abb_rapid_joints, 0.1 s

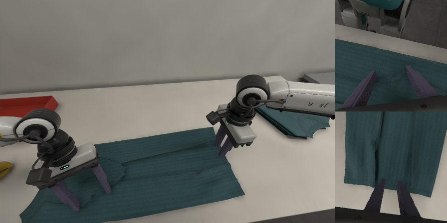R joints 92 48 -100 116 -92 82 -32, 401 -193 863, 0 0 -100, 99 16 0, 30. L joints 93 68 -109 131 -80 77 -91, 252 228 842, -30 -16 -94, -49 87 0, 78. Torso joints 334. Base. Head 0 45. Camera 151 0 1305, 71 0 -71, 0 -100 0
T_ROB_R: MoveAbsJ [92.2,48.5,-99.7,116.2,-92.2,82.2,-31.6], vmax, fine, tool0;
T_ROB_R: g_MoveTo 30.3;
T_ROB_L: MoveAbsJ [92.8,68.4,-109.4,131.0,-80.0,76.6,-91.4], vmax, fine, tool0;
T_ROB_L: g_MoveTo 77.8;
Set_torso [333.8];
Set_base [0.0,0.0,0.0];
Set_head [0.1,45.1];

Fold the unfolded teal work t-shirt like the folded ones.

T_ROB_L: MoveAbsJ [94.7,69.9,-107.8,131.7,-77.5,79.3,-92.0], vmax, fine, tool0;
Set_base [-0.1,0.0,0.0];
Set_head [0.0,45.0];
